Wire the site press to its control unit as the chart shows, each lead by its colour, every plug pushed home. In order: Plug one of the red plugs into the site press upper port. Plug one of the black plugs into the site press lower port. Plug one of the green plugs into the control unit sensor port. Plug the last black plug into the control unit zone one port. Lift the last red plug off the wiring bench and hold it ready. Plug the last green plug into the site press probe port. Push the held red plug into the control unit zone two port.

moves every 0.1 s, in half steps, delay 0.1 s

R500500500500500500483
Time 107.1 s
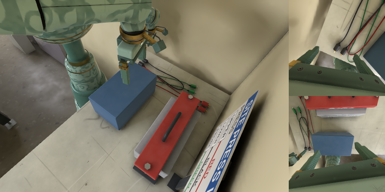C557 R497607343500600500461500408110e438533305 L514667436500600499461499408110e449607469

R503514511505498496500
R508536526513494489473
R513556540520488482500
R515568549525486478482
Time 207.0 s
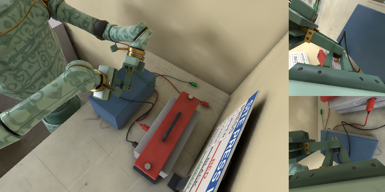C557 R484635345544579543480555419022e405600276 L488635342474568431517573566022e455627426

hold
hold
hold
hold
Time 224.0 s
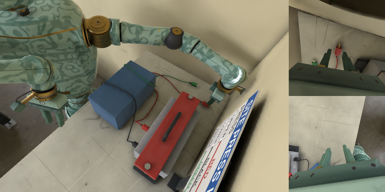C557 R425643309493594466403502525038e361576311 L593678357493600504443500418035e538613395

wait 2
L500498500
hold
L498506499
L496522495
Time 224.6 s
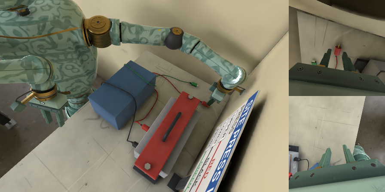C557 R425643309493594466403502525038e361576311 L593678357493600504443500418035e538613395

L494536494500498500500
L496540495
L498536499
L499528502
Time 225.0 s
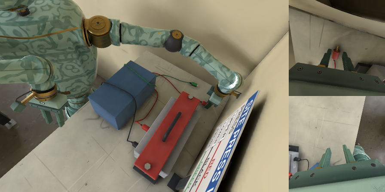C557 R425643309493594466403502525038e361576311 L592685355493600505444500417035e537615393

L499516502
L498506499
hold
hold
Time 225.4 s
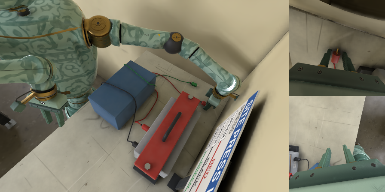C557 R425643309493594466403502525038e361576311 L592689356493600504444500417035e537616392

L499498502500500500464
hold
hold
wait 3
R516494505505492491500 L500470500
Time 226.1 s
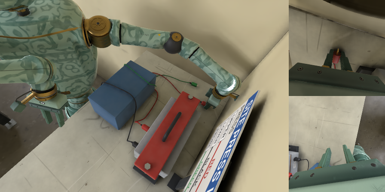C557 R425643309493594466403502525038e361576311 L592689356493600505444500417022e537616392

R532488510509484482500 L499438502
R541486513512478477500 L492408505499502502500
R544486512511476474500 L482392510498502503500
R547484512511476474500 L466390514496506507500
